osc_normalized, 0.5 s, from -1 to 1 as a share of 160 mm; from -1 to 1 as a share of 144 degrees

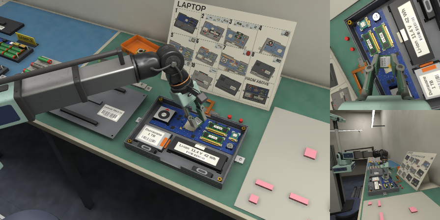R 540 -602 62, -3 -40 -92, -91 39 -14, 26. Base. Camera -59 -847 820, 58 35 -74, 46 -88 -6

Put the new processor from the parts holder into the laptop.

[0.032, 0.089, -0.138, -0.006, 0.042, 0.105, 0.56, 0.000, 0.000, 0.000]
